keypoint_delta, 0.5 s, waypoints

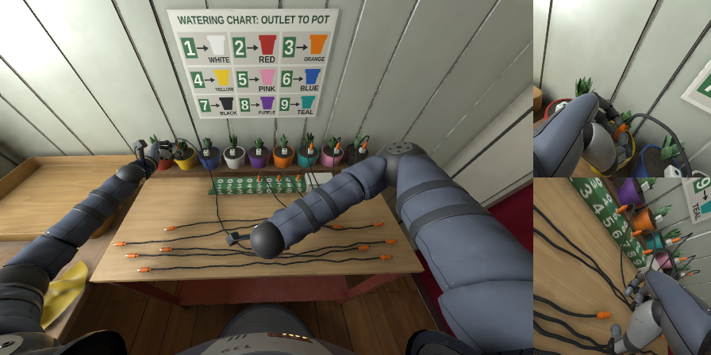R 67 538 249, 35 93 -2, 9 -1 100, 32, tips 16 15 111, 16 80 112, 6 44 75, -10 40 66, -22 39 59. L -351 457 571, 64 43 64, 66 13 -74, 1, tips 18 -35 106, 18 -57 108, 7 -45 62, -10 -43 56, -22 -41 51. Base. Head 0 48. Camera 592, 0 74 67, 100 0 0

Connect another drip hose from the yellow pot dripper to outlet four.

R500500497508498520503498491t501510494i501489494m501500498r500500499l501500499 L498503501497500503503501496t498480487i504519486m500500500r499500500l501501501 B500500500
